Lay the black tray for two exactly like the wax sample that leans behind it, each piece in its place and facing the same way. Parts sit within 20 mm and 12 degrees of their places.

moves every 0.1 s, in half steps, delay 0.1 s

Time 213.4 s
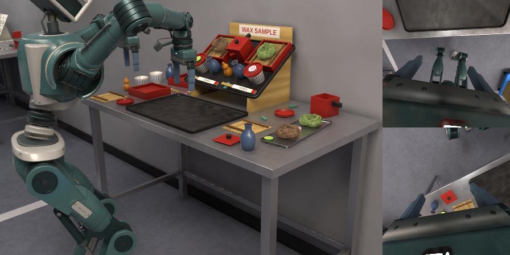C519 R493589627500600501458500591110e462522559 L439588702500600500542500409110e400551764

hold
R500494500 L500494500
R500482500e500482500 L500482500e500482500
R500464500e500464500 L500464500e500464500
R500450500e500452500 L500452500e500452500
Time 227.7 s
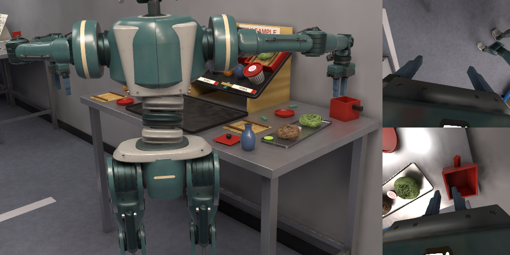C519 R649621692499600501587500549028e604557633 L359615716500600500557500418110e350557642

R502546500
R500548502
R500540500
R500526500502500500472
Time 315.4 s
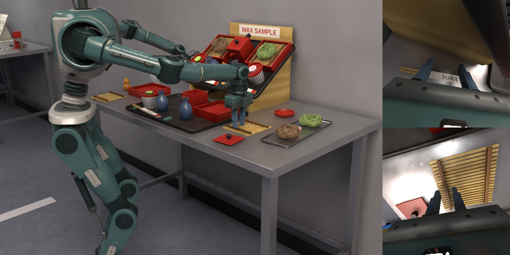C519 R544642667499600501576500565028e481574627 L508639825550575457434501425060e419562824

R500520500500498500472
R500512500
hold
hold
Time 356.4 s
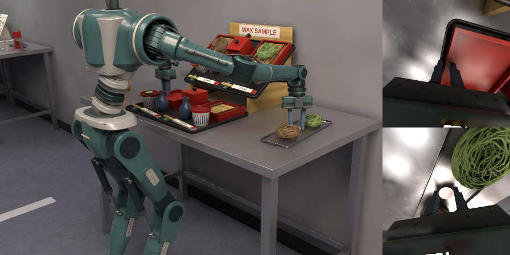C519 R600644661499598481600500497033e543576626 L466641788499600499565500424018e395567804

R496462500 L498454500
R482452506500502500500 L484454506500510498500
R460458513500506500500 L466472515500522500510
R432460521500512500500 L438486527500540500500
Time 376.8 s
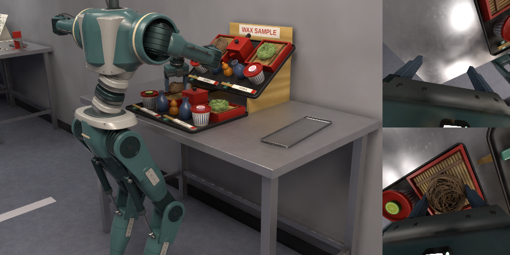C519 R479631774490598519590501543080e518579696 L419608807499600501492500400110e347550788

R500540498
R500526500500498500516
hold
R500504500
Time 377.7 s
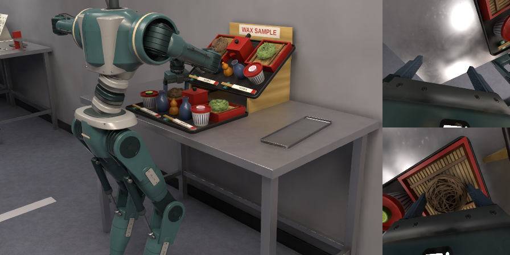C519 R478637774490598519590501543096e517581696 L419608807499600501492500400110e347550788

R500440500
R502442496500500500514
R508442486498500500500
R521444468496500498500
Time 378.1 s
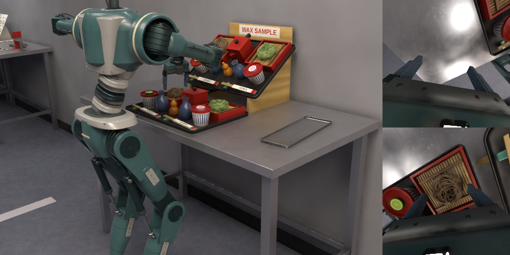C519 R479625773490598519590501543103e520576696 L419608807499600501492500400110e347550788

R535446443494500498500
R545446425494500496500
R555448411492500496500
R560450403492500496500
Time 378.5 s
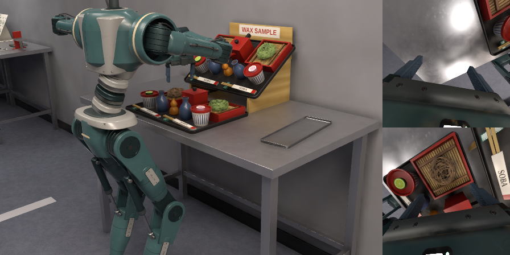C519 R488612758492598515590500543110e531570687 L419608807499600500492500400110e347550788

R564452399490500496500
R564454399490500496500
R562456399490500496500
R564456399490500496500
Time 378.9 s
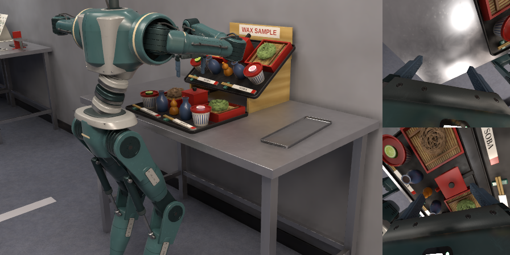C519 R501602737495599510590500543110e542565670 L419608807499600500492500400110e347550788

R564456397488500496500e536454405
R564456399488500496500e528450406
R557456409490500496500e521444408
R549458425492500498500e513452418
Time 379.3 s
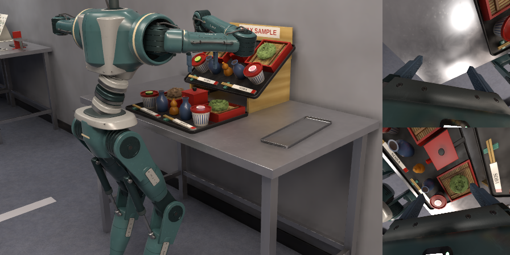C519 R514593717498600504590500544110e548555650 L419608807499600501492500400110e347551788

R535462445494500498500
R521468466e499474466
R510480484e500482484
Re500492494
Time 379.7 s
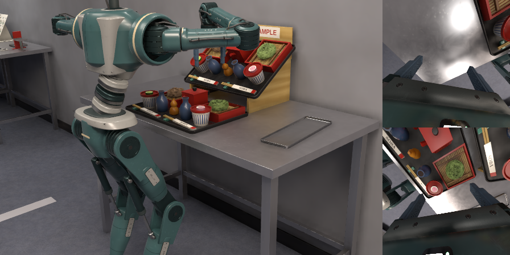C519 R519587709499600501590500544110e549550642 L419608807499600501492500400110e347551788

hold
hold
hold
hold
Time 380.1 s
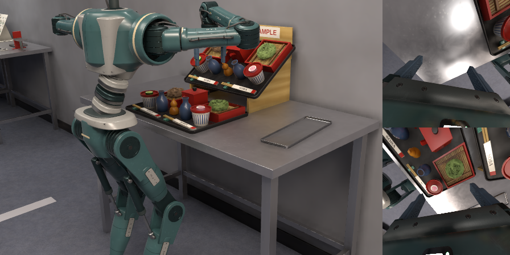C519 R519586709499600501590500544110e549549641 L419608807499600501492500400110e347551788

hold
hold
hold
hold
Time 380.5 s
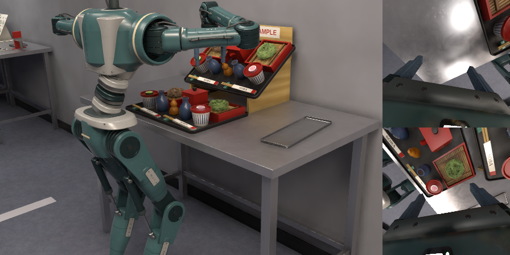C519 R519586709499600501590500544110e549549641 L419608807499600501492500400110e347551788

done
